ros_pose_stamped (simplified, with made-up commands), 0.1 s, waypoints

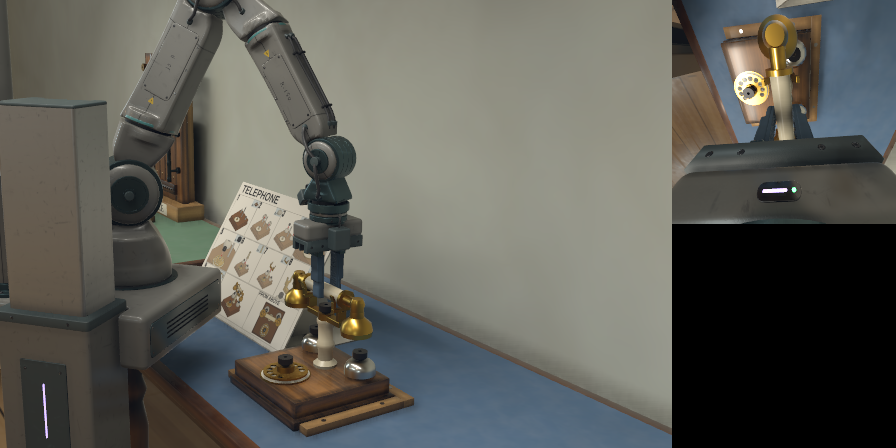R 81 -361 184, 0 0 -100, 75 -66 0, 23. Base. Camera -1191 -728 606, 94 26 -23, 27 -96 2
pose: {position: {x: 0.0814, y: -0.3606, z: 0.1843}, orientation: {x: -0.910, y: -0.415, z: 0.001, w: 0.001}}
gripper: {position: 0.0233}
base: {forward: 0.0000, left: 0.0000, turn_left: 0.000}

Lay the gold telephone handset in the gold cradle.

pose: {position: {x: 0.0819, y: -0.3609, z: 0.1790}, orientation: {x: -0.910, y: -0.414, z: -0.005, w: 0.002}}
gripper: {position: 0.0004}
